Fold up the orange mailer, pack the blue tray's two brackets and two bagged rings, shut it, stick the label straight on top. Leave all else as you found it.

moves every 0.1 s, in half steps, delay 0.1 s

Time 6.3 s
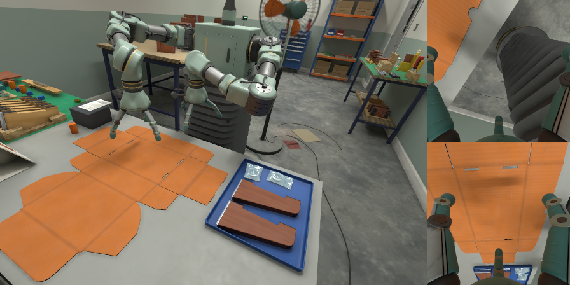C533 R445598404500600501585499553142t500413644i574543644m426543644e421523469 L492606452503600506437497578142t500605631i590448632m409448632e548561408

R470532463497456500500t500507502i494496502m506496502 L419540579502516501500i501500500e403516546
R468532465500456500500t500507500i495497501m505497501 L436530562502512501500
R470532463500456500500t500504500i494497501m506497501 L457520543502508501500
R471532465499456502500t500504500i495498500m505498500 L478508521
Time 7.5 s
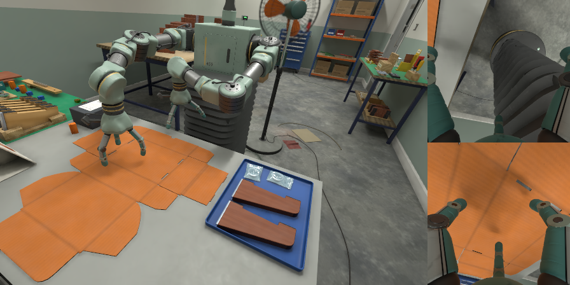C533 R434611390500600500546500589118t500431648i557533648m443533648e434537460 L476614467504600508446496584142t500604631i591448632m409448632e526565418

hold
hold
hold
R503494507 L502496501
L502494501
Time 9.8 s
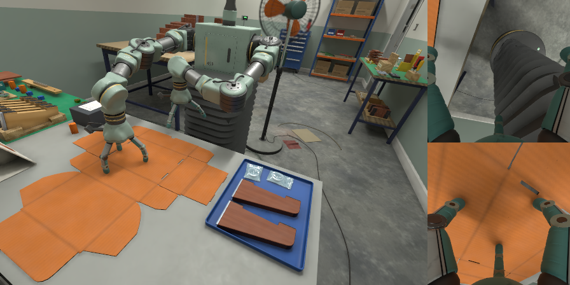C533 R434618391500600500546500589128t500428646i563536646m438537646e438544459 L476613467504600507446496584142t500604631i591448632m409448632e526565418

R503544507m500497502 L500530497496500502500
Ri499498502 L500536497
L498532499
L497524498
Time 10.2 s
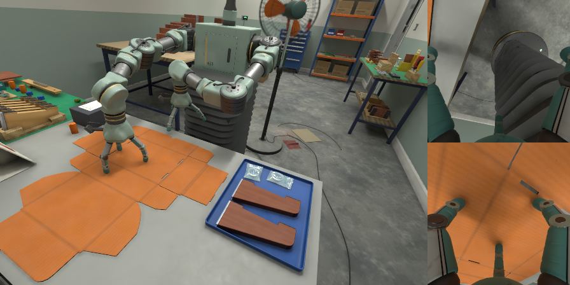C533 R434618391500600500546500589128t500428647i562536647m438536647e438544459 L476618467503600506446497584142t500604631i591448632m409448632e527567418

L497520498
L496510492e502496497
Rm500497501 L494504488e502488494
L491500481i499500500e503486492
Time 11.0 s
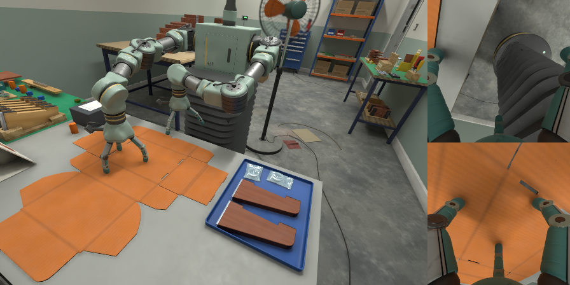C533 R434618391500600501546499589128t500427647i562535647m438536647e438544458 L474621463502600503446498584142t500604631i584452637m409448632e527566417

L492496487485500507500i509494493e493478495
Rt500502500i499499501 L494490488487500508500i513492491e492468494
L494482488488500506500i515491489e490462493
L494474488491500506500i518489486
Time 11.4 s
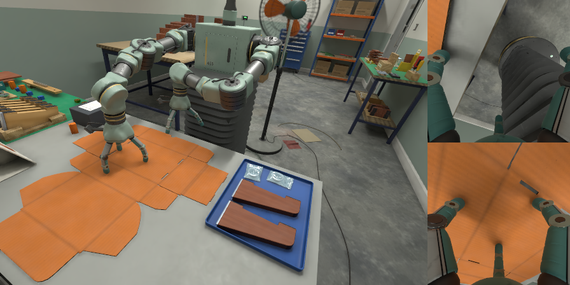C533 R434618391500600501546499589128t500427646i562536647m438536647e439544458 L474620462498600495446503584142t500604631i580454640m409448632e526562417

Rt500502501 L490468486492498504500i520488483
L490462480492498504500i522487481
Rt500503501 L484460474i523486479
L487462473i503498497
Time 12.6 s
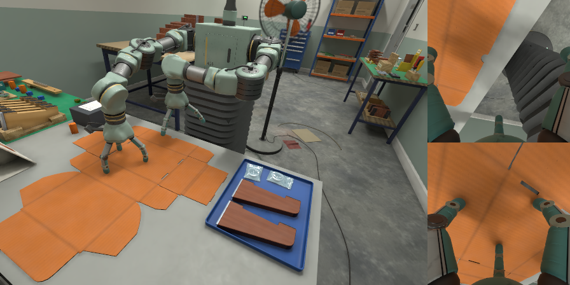C533 R434618391500600500546500589128t500428647i562537646m438537646e438544459 L476607441506599510446494584142t500604631i591447632m409448632e536550409

L513490430523500489500e521490491
Rm500494502 L509502435517500490500e511494495
Rm500494501 L508508447512500494500e507500497
L520502472502500497500e522498494
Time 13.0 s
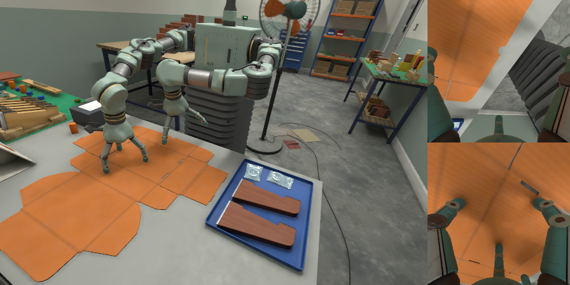C533 R434618391500600500546500589128t500428647i562537647m438537647e438544459 L479606429512597523445487582142t500604631i591447632m409448632e541548407

Ri499497501 L537492497493500503500
L559486517487500505500
L575490526484498508500
Rm500493502 L591496528483496507500
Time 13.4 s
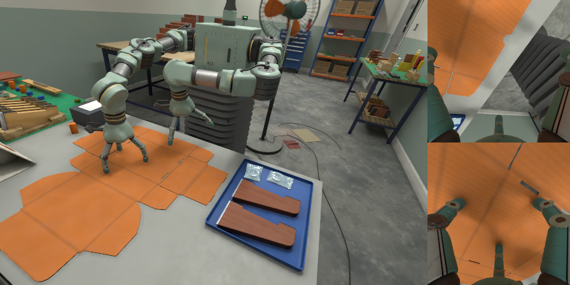C533 R434618391500600500546500589128t500428647i562537646m438537646e438544459 L486605429510598520445489583142t500604631i591447632m409448632e547547405

Ri499496502 L602502526484494508500
L613504517485492507500
L619506506487490505500
L619504489488486503500e626502502
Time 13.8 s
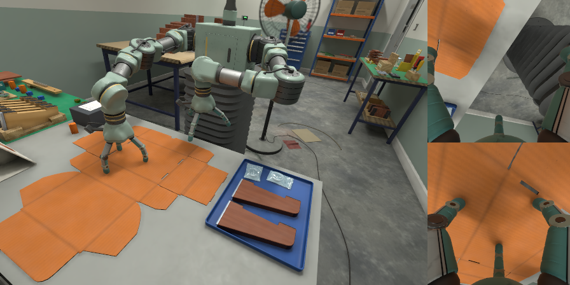C533 R434618391500600500546500589128t500428647i562536647m438537647e438544459 L505605432504599509442495582142t500604631i591447632m409448632e564548402

L612502474489484502500e623498510
Ri498496501m500493501 L595500453488482496500e607490512
L576500439484480491500
L549502422480478483500
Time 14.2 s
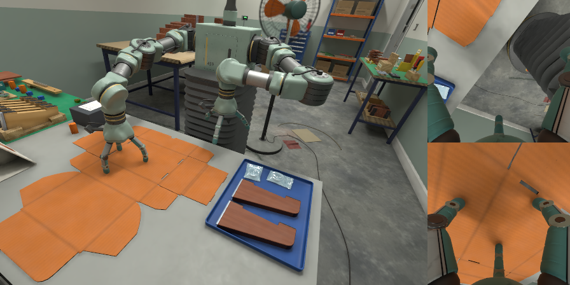C533 R434618391500600500546500589128t500428647i563536647m438536646e438544459 L524606427503600502434500576142t500604631i591447632m409448632e587548403

L528504412478476479500
Rm500493502 L516506406475474477500
L511504409475476477500
Ri498496502 L507504429480480480500
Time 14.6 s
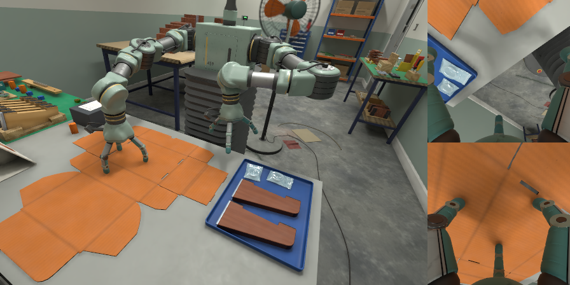C533 R434618391500600500546500589128t500428647i563536646m438536646e438544459 L531607411515598490425518563142t500604631i591447632m409448632e590543404

Rm500492502 L503502451485486487500
L500502473
hold
Rt500503500
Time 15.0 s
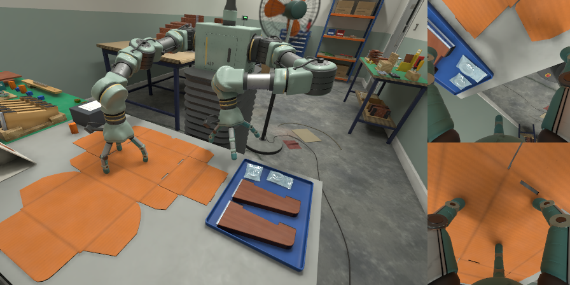C533 R434618391500600500546500589128t500428647i562536646m438536647e438544459 L532607403524596483422529555142t500604631i591447632m409448632e586540403

hold
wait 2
Rt500504501m500492501
Ri497496502 L494500501
hold
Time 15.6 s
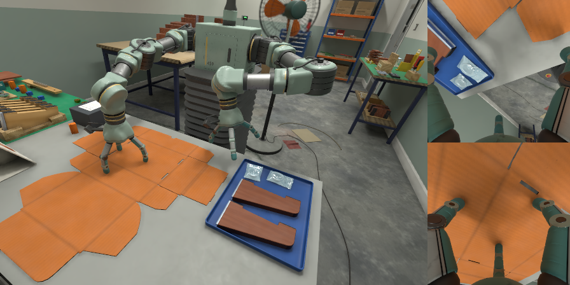C533 R434618391501600501546499589128t500428646i563536646m438536647e438544458 L532607402524596483422529555142t500604631i591447632m409448632e586540403

Rt500504502
hold
L497500498
Ri497496503
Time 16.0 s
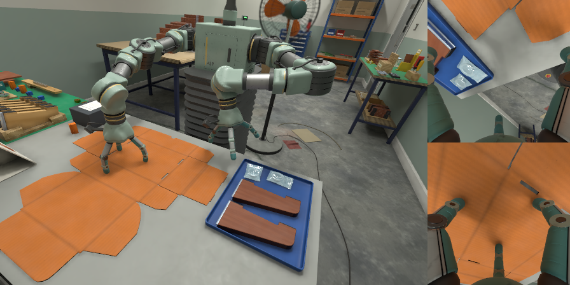C533 R434618391500600500546500589128t500428647i562536646m438536646e438544459 L531607403524596483422529555142t500604631i591447632m409448632e585540403

Rt500504501
L491500509503502500500
L485498521504504501500
L470496545510508503500
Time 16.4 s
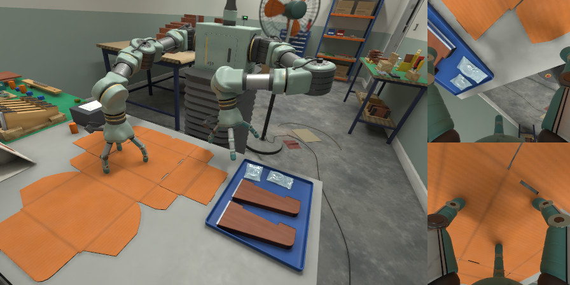C533 R434618391500600501546500589128t500428647i562536647m438536646e438544458 L531607403524596483422529555142t500604631i591447632m409448632e585540402

Rm500491502 L458492566514512505500
Ri497496501 L444490585517516507500
L440490595520518507500e446524496
Rt500505501 L436490599521520508500e440532499
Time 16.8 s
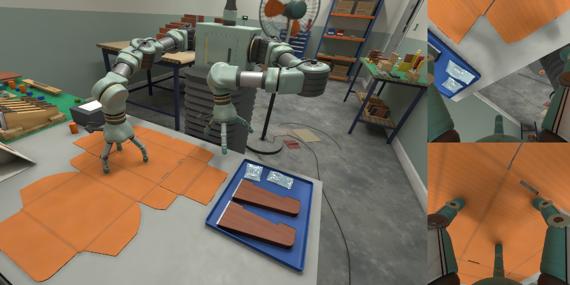C533 R434618391500600501546499589128t500428647i562536647m438536646e438544458 L525606413520597488425523562142t500604631i591447632m409448632e580541402

L436492599523520509500
L436490599523520509500
L436492599521518508500
L435492598521518508500
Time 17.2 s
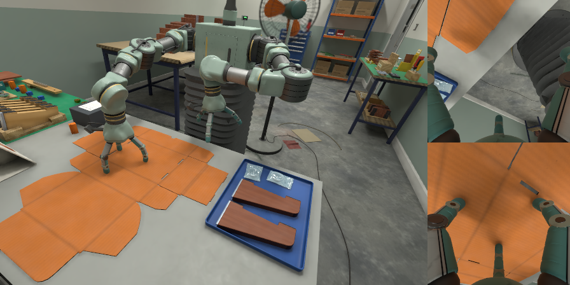C533 R434618391500600500546500589128t500428647i562536647m437536647e438544459 L512605434513599501434509574142t500604631i591447632m409448632e564548402

L433492597521518508500
L431498593519516508500
Rt500505500 L427506585514514508500e413540526
Ri498495501 L418520574507510507500
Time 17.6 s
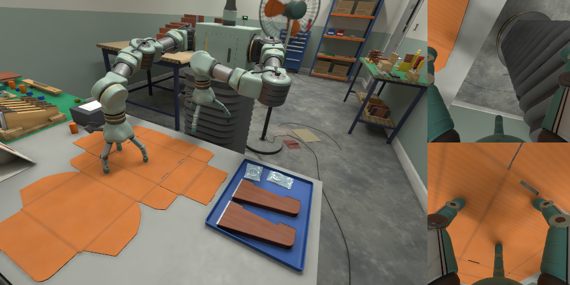C533 R434618391500600500546500589128t500428647i562536647m437536647e438544459 L502603449510599510441498581142t500604631i591447632m409448632e553552404

L411532562501506506500
Rt500505501 L408540552497504505500
Ri497495502 L411544545494502505500
L428536532494500505500
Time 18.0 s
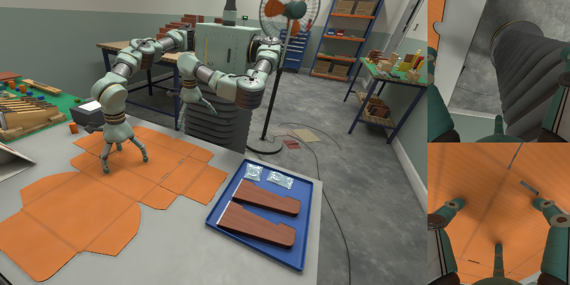C533 R434618391501600501546499589128t500428646i562536646m437536647e438544459 L487608462507599512445494584142t500604631i591447632m409448632e536558411

Rt500505502 L449526523495500504500
Rm501491502 L473514510
Rt500506502i497495503 L488506503499500502500
hold
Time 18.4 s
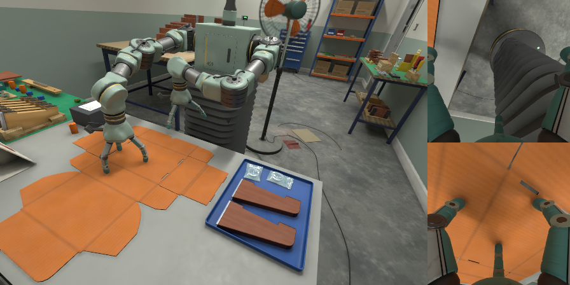C533 R434618391501600500546500589128t500428646i562536646m437536647e438544459 L476614467505600508446496584142t500604631i591447632m409448632e526560416

hold
Rm501492501
hold
hold
hold
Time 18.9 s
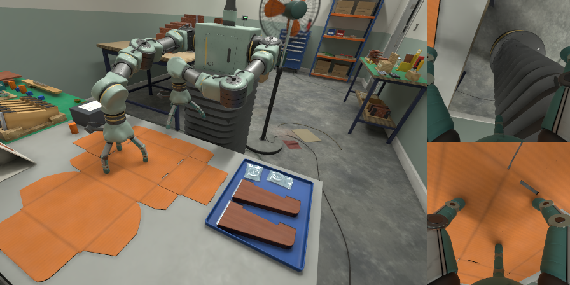C533 R434618391500600501546499589128t500428647i562536647m437536646e438544458 L476614467504600508446496584142t500604631i591447632m409448632e526560416

L502498497
Le504508501
hold
Rm502492502 L498500499
hold
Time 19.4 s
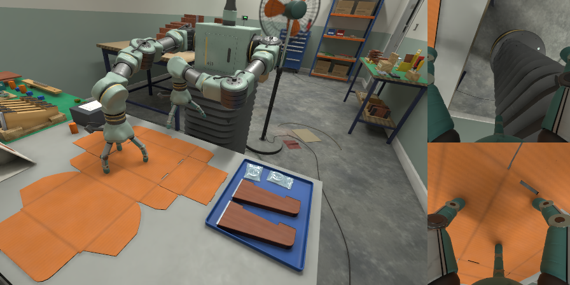C533 R434618391500600501546500589128t500428647i562536647m437536646e438544458 L476614466504600508446496584142t500604631i591447632m409448632e526561416

hold
hold
Rt500506501
Ri497495501
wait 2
Ri497494502 L498516499499500502500
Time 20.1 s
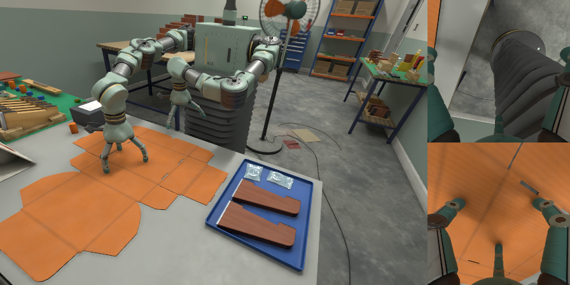C533 R434618391500600500546500589128t500428646i562536646m437536646e438544459 L476614466504600508446496584142t500604631i591447632m409448632e526561416

L498530499496500502500
L498538499
L498532499
L500524497
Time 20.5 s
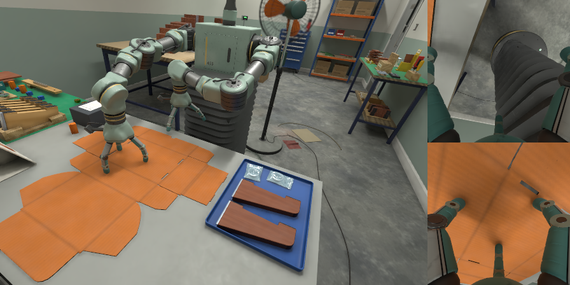C533 R434618391500600500546500589128t500428646i562536646m438536646e438544459 L476618466504600506446497584142t500604631i591447632m409448632e527563417

Rm502491503 L498520496
Ri497494503 L496512492
L492506487
L490502480i500501500
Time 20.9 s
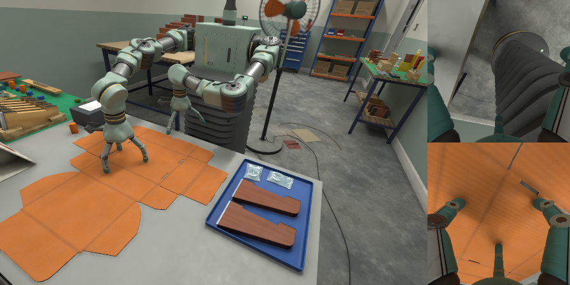C533 R434618391501600500546499589128t500428647i562536646m438536647e438544459 L476621466503600506446497584142t500604631i591447632m409448632e527565418

Ri497494502 L489502477
Rm502492501 L491504481
Ri497495502
L495506489i507497496
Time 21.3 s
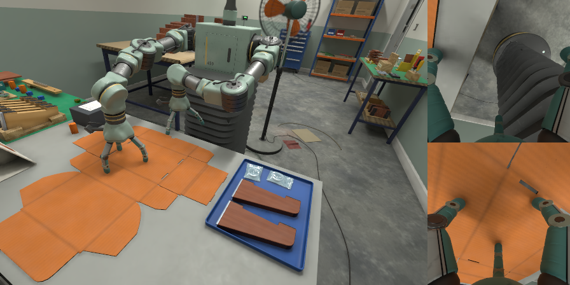C533 R434618391501600501546499589127t500428647i563535647m438535647e439544458 L474621464503600505446497584142t500604631i585450635m409448632e527564417

Rt500506502m502493501 L497506490504500498500i508496495
Ri497496502 Li510495493
Rm502494502 Li511495492
L495508489i512494491
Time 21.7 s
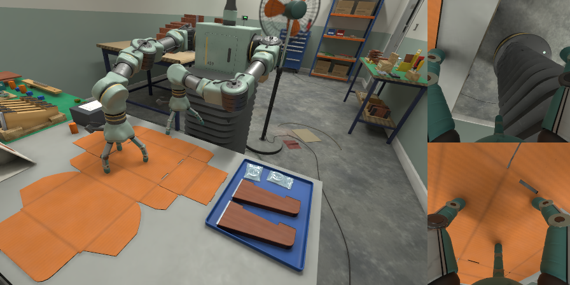C533 R434618391500600500546500589127t500428647i563535647m438535647e439544458 L474621463502600504446498584142t500604631i584451637m409448632e527564417

Ri496497502m502494502 L493508485504500498500i513493489
Rt500505501 L493508483497500500500i514493488
Ri496497501 L491508481492500504500i516492487
L490504480488500506500i518491485
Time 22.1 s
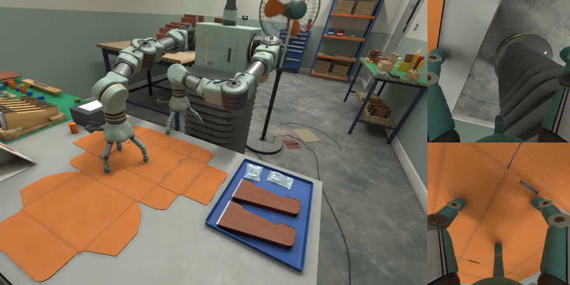C533 R434618391500600500546500589127t500429647i562535647m438535647e439544458 L474621463501600502446499584142t500604631i583452638m409448632e527563417

Rt500505500m502495501 L488500482488498506500i520489483
L488492482488498506500i523488480
Ri496497502 L490488483491498506500i525486476
Rt500504501 L490488483494500505500i527484473
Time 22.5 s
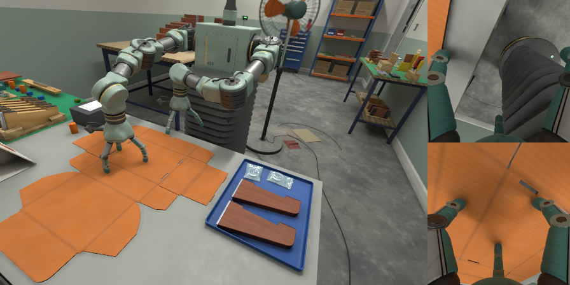C533 R434618391500600500546500589126t500429647i562534646m437534646e439544458 L474621462498600495446503584142t500604631i581454642m409448632e526562417

Rm503497502 Li528484470
Li529483467
Rt500503501i496500502m503498502 Li530483464
R502548504m503499502 Li530483464
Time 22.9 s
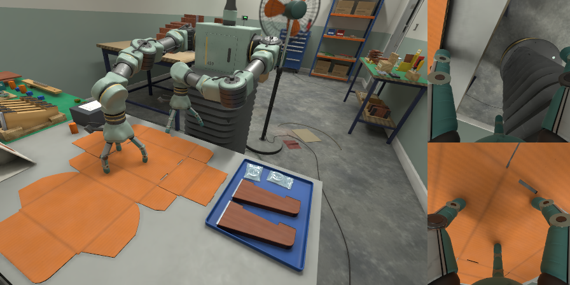C533 R434618391500600500546500589126t500429647i562534646m437533646e439545458 L474620462497600493446504584142t500604631i581453642m409448632e526561417

Ri496501503 L490496483i528484466
Rm504501502 Li526486469
Ri496502503 Li524487470
Ri496503502m504502502 Li522488472
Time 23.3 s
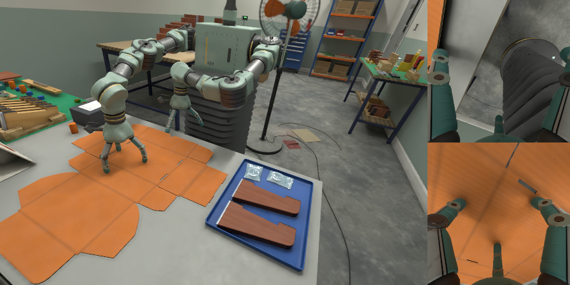C533 R434618391500600501546499589125t500429647i562533647m437533647e440545458 L474620462496600493446504584142t500604631i583452641m409448632e526561417

Rt500502500i496504501m504503501 Li521489473
Li519490475
Rt500501500i496505500m504504501 Li518490475
Li519490475
Ri496506501m504505502 Li519490474
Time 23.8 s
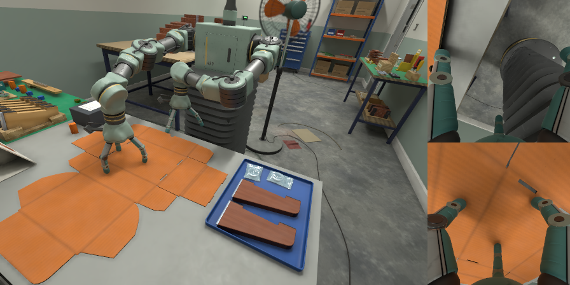C533 R434618390500600501546499589125t500430647i562534647m437533647e440545458 L473620461496600493446504584142t500604631i581453642m409448632e526560417

Rt500500501 Li520490474
Rt500499500i496506501m504505501 Li520490474
Rm504505501 Li520490474
Rt500498500i496506501m504506501 Li520490474
Rt500497500m505506501 Li520489474
Ri496507501 Li520489474
Rm505507501 Li520489474
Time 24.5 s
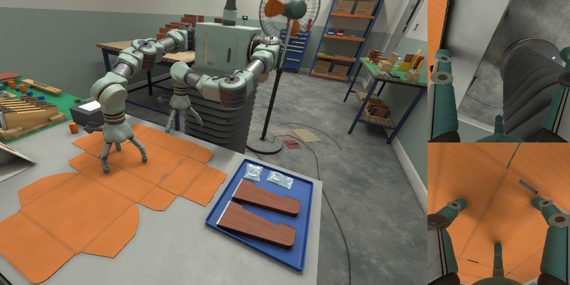C533 R434618390500600500546500589126t500430647i562535647m437534647e439545458 L473620461496600493446504584142t500604631i581454642m409448632e526560417

Rt500498499m505507500 Li520489474
Li520489474
Ri495508500m505507500 Li520489474
Rt500499500m505506501 Li520489474
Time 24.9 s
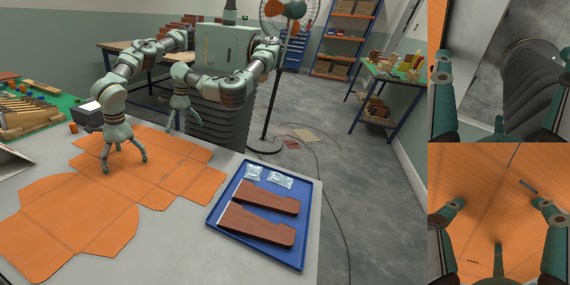C533 R434618390500600501546499589128t500428646i562534647m437536646e440545458 L473620461496600493446504584142t500604631i581454643m409448632e526560417

Li520489474
Li520489474
Rt500501501m505501502 Li520490474
Ri495502502m505500502 Li520490474
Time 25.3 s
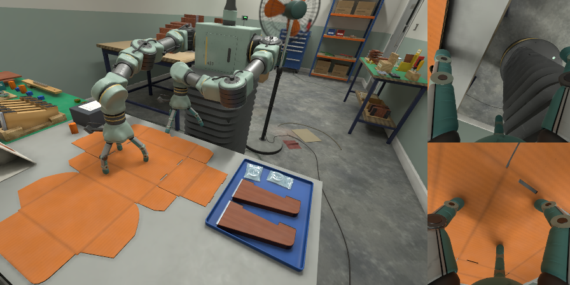C533 R434619390500600500546500589132t500427646i562540645m437540646e439545458 L473620461496600493446504584142t500604631i581453642m409448632e526560417

Ri494501502m505499502 Li520490474
Li519490474
Rt500502501i493499503m505498503 Li519490474
Rt500503501i495492503m505494502 Li519490474
Rt500507501i491488503m510491502 Li519490474
Rt500512502i485485504m516487503 Li519490474
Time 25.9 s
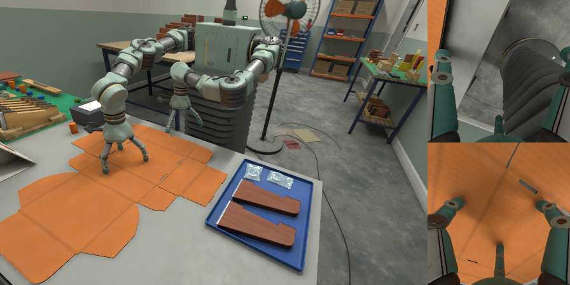C533 R434618391500600500546500589133t500426647i562542646m438540646e439545458 L473620461496600493446504584142t500604631i581453642m409448632e526561417

Rt500516502i481484503m519486503 Li519490474
Rt500514502i483488503m516490503 Li518490475
Rt500510502i487491503m511493503 Li517490476
Rt500507502i490492503m508494503 Li517490476
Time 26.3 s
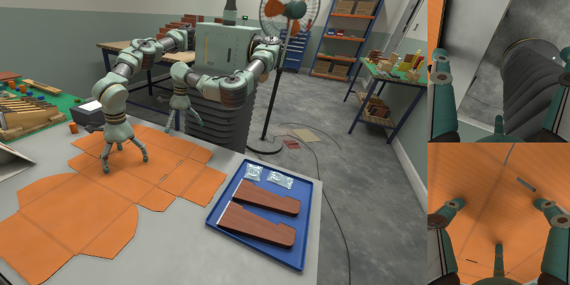C533 R434618391500600500546500589129t500428646i563538645m438536646e439544458 L473620461496600493446504584142t500604631i583452641m409448632e526560417

Rt500505501i492494502m506496502 Li517491476
Rt500504501i494495502m505496502 Li517491476
Rt500503500i495495502m503497502 Li517491476
Rt500502501i496495503 Li517491476
Rt500501500i496496502m502498501 Li517491476
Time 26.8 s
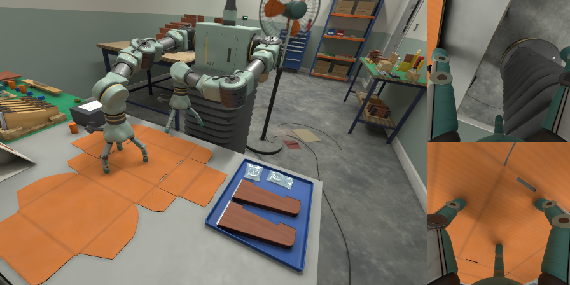C533 R434618391500600499546501589129t500429647i563539645m438537646e438544459 L473620461496600493446504584142t500604631i583452641m409448632e526560417

Li517490476
Ri497496502 Li517490476
Rm501498502 Li517490476
Li517490476
Li517490476
Rt500500501 Li517491476
Ri498496502 Li517491476
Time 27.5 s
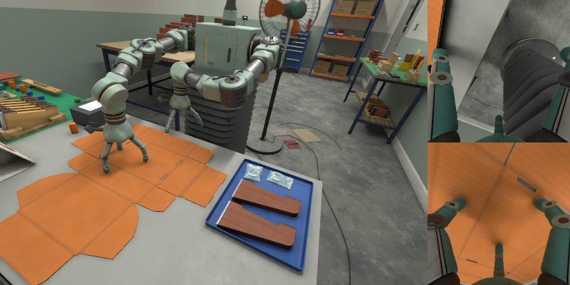C533 R434619391500600500546500589129t500429646i563539645m438537646e439545458 L473620461496600493446504584142t500604631i583452641m409448632e526560417

Li517491476
Li517491476
Ri498497502 Li517491476
Li517490476
Li517490476
L493492485497500500500i517490476
L493484483i517490476
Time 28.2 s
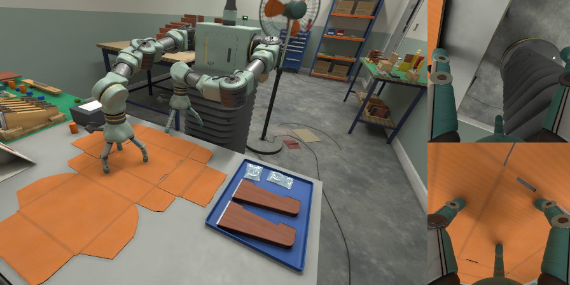C533 R434618391500600499546500589129t500429647i563539645m438537646e438544459 L473620461496600493446504584142t500604631i583452641m409448632e526560417

L491476479496500502500i517490476
L489472477i517490476
L485470472495498504500i517490476
L482470470i517490476
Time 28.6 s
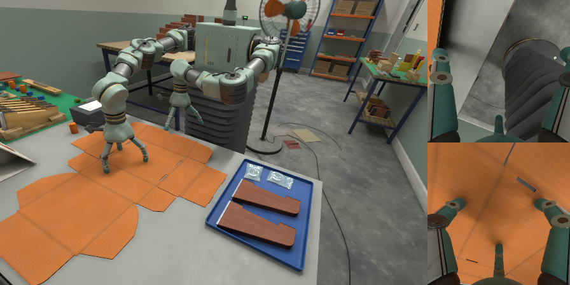C533 R434618391500600499546500589129t500429647i563539645m438537646e438544458 L473616460496600491447505585142t500604631i584452640m409448632e525558416

L480470463i517490476
L479472458503498500500i514492478
L491480447513500492500i508495483
L507488436524500487500i504497487
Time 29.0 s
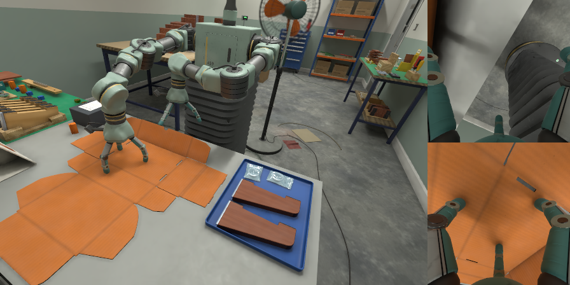C533 R434618391500600499546500589129t500429647i563539645m438537646e438544458 L470611455494599489446506584142t500604631i597445629m409448632e525552415

L520492424530498485500i502498489
L529494418532496483500i498498494
L531494419534496483500i494499498
L530494421536496481500i493500499
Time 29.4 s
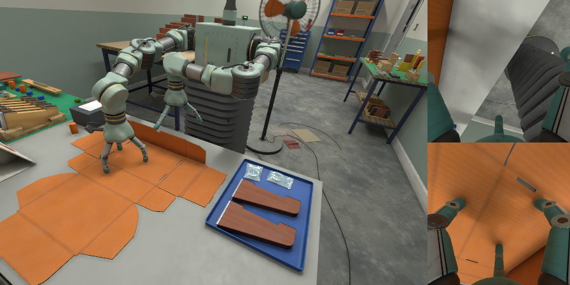C533 R434618391500600499546500589129t500429647i563539645m438537646e438544458 L473607443500600501448499586142t500604631i607442617m409448632e533550410

L526496425536494481500i493499499
L519496425530494482500i494498498
L521506429524490483500i492494497
L522514435520486485500i491491497
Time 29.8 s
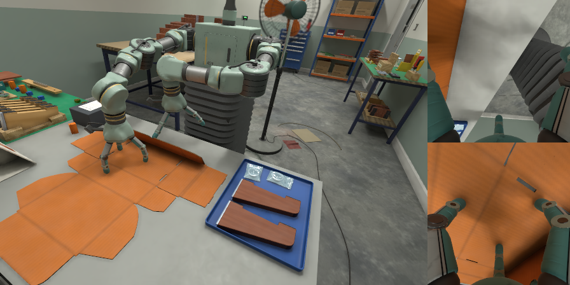C533 R434618390500600499546500589129t500429647i563539645m437537646e438544459 L475606432509598517452490587142t500604631i608448619m409448632e539547408

L534510456511484491500i490490497
L551500480503482495500i489488497
L575494502494478498500i488487497
L593496515489474502500i487486497e592520477
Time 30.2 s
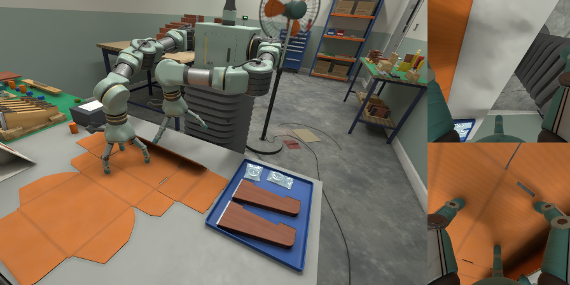C533 R435618390500600500547500588131t500428646i559542645m432534645e439544458 L479605427511597520455487589142t500604631i609449618m409448632e541545407

L610504517487470501500i487485497
L623512514489466502500i486484497
L634516505491462499500i486483497
Rt500506501i518491502m509499502 L633514497493462500500i491487493
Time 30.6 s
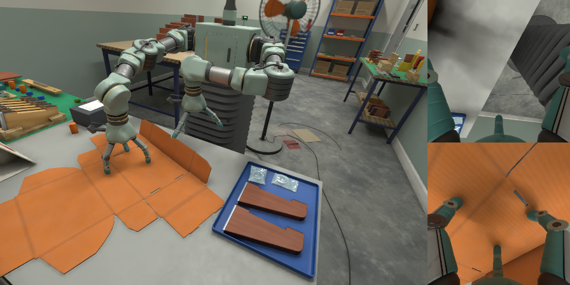C533 R436618390499600502548499588123t500425646i539542645m433535646e441545457 L496605431505599510454494588142t500604631i601446625m409448632e557547403

L626504485492466501500i495496497
L613500475492474501500i496508505
L596498458490476497500i496510507
L578500443486478492500i498509504
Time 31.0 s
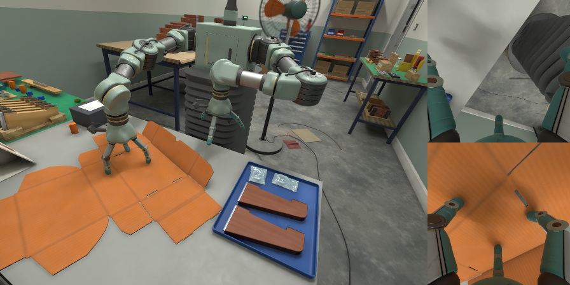C533 R436618390500600501548499587122t500426646i540543645m435536646e440544458 L519607428502600504438498579142t500604631i590439631m409448632e581548403

L554502428480476486500i502506500
L532504414478476479500i502504498
L516504408475474477500
L509504408475474477500e473480493
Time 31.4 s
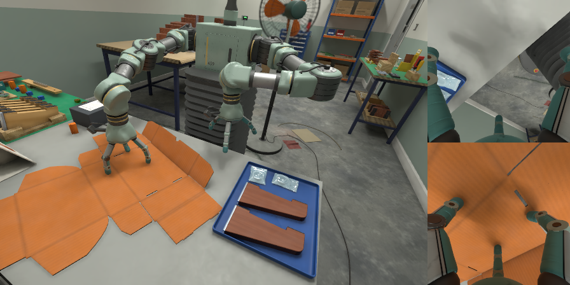C533 R436618390500600501548499588122t500426646i540542645m434535646e440545458 L529607414510599494428512568142t500604631i590448633m409448632e591544404

L506504426478478479500
L502502445484486484500
L499500470491492491500
hold
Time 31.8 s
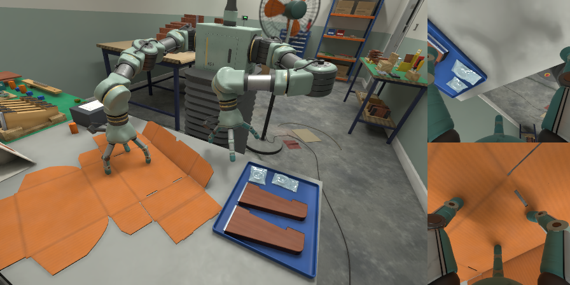C533 R436618390500600501548499588122t500426646i540542645m434535646e440545458 L531608401523596484422528556142t500604631i591448632m409448632e586541403

hold
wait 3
L494500501
L493500503
hold
